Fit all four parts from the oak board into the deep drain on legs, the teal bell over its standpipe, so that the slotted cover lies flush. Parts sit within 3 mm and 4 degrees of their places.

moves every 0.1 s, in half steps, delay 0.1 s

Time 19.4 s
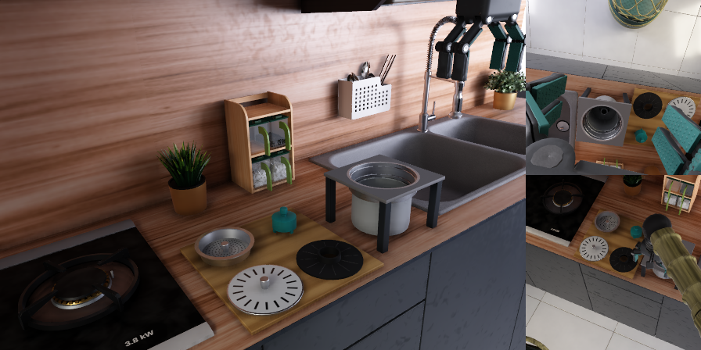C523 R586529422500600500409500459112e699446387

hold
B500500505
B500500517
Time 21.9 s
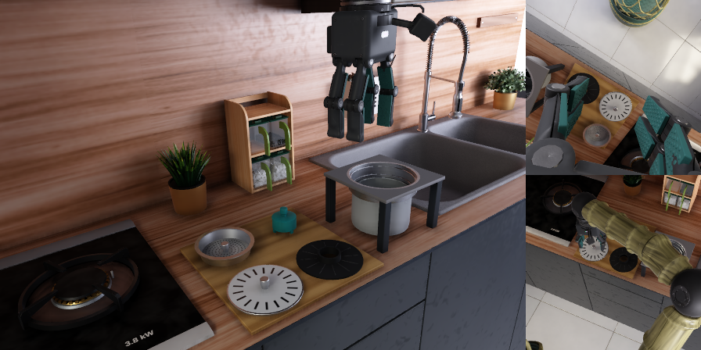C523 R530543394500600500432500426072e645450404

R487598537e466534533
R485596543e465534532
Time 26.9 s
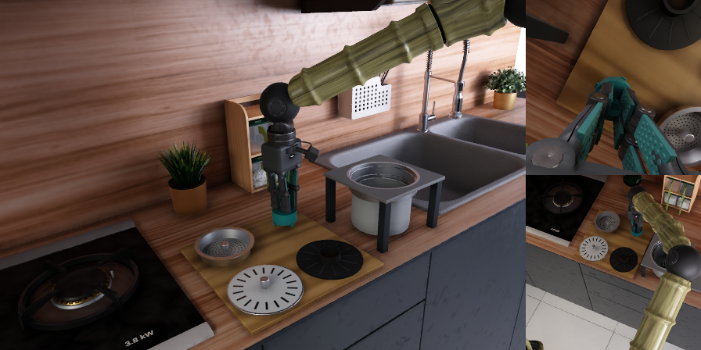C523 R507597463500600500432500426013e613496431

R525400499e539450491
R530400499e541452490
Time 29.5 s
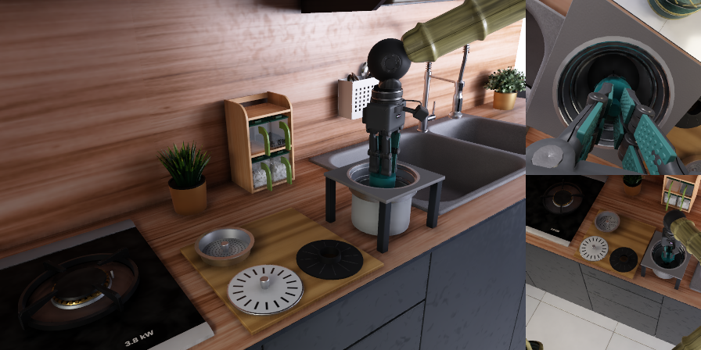C523 R562589466500600500430500428013e668482436

R501568497500502500500e483522514
R501554497501502502500e486518512
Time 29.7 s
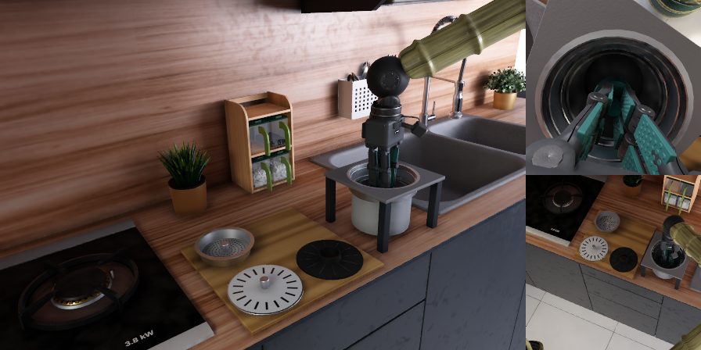C523 R562597466501600499430500429013e666485438

R499538498501502502500e491514508
R499530498e490512506
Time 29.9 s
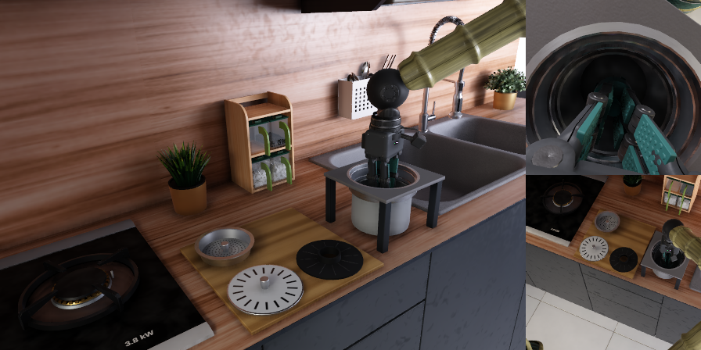C523 R562602466500600500429500429013e665487439

R500522500502502499500e491508505
R500516500
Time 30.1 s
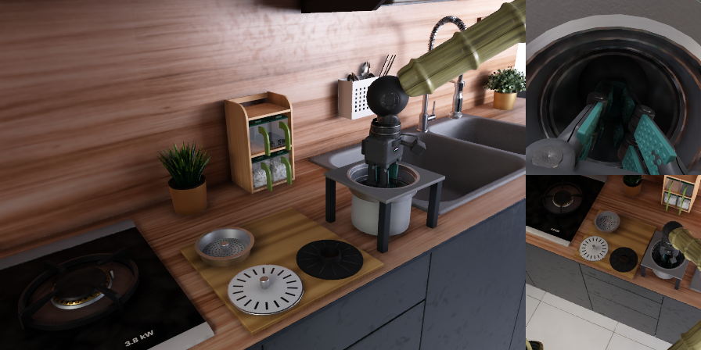C523 R562605466500600500429500430013e664488439

R499512498
R499510498
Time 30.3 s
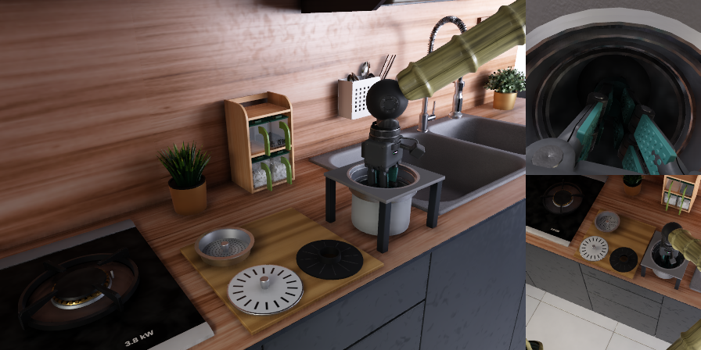C523 R562606466500600500429500430013e663488439

hold
hold
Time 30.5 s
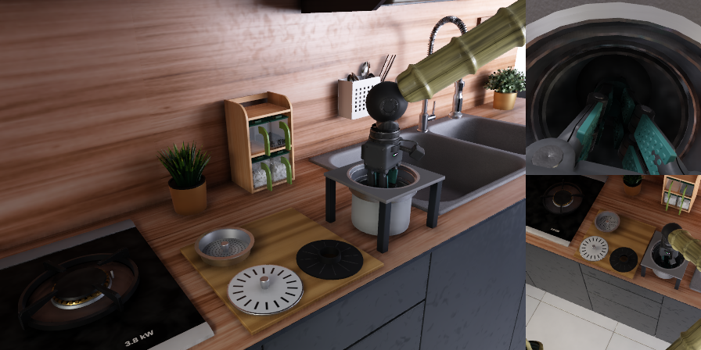C523 R562607466500600500428500430013e663488439

R502502499500500500529
hold
R500500500
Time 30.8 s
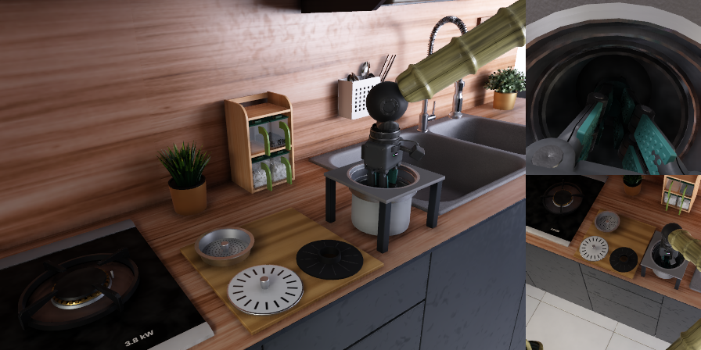C523 R562607466500600500428500430023e663488440

hold
R499498498
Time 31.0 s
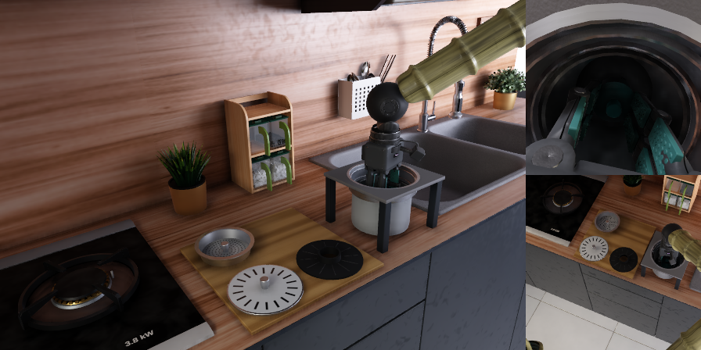C523 R562607466500600500429500430042e663488440

hold
hold
R499478498
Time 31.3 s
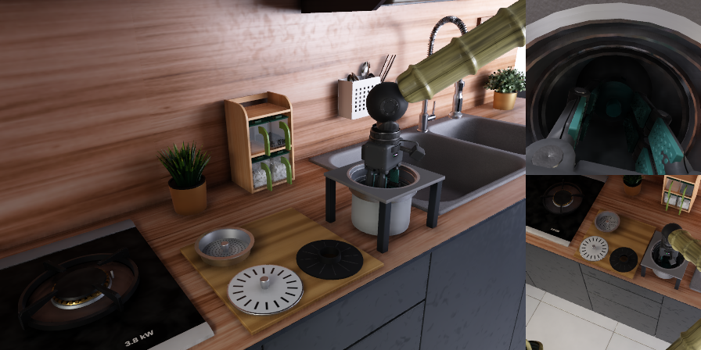C523 R562607466500600500429500430042e663488440

R499452498
R498422497e523474484
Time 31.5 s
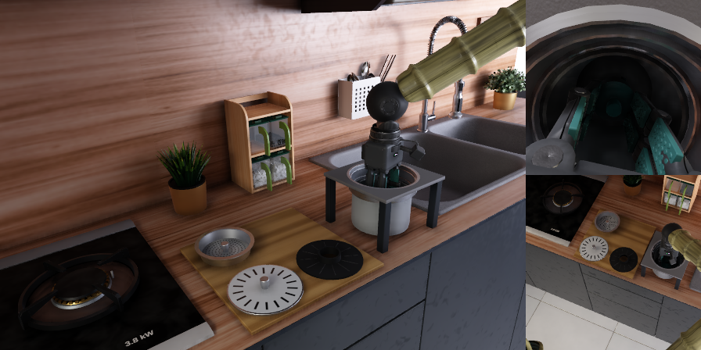C523 R562604466500600500429500430042e664486438

R494402497e524470482
R475400493e504466479
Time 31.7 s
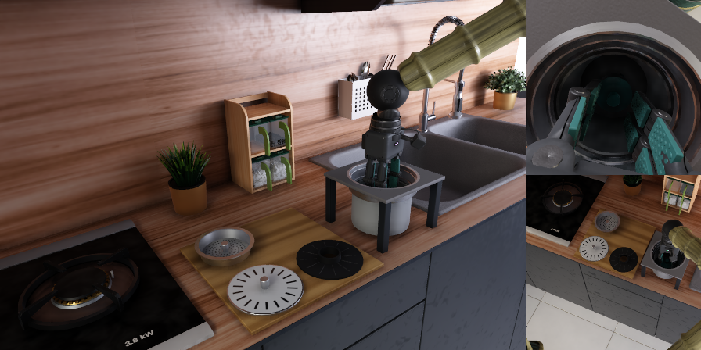C523 R562592465500600500428500430042e667483436

R454410487e475468480
R424442479
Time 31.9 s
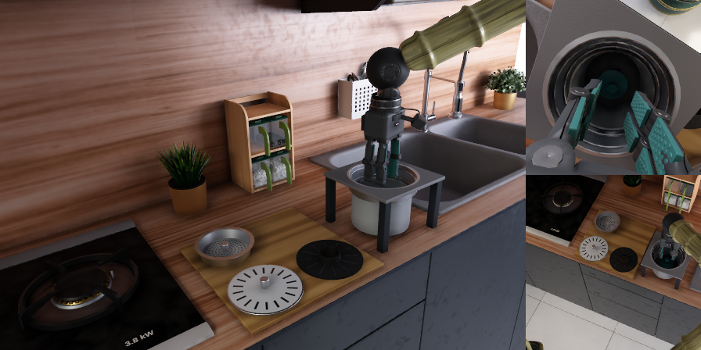C523 R559584465500600500428500430042e665479434

R402470473
R394492471e403498489
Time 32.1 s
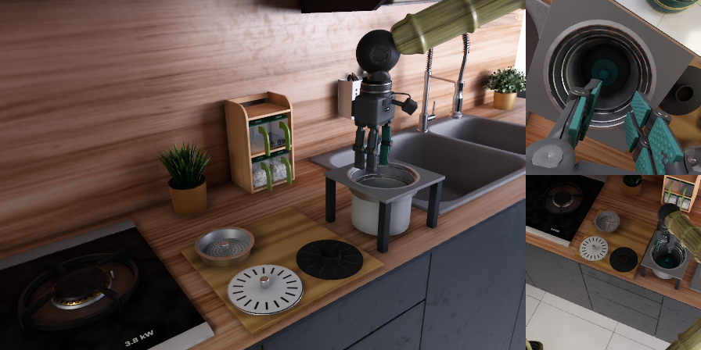C523 R550579462500600500428500430042e656477432

R394498471e404508490
R395502473
